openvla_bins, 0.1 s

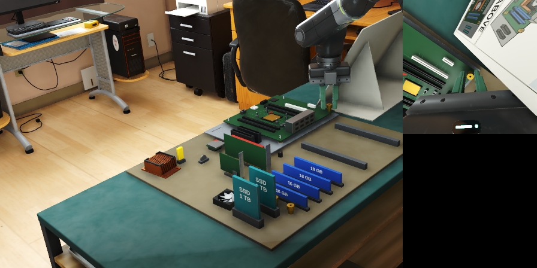R 371 -86 1543, 10 90 43, 99 -5 -14, 21. Base. Camera 670, -10 -90 -43

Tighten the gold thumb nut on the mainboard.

128 128 128 128 127 128 0 128 128 128
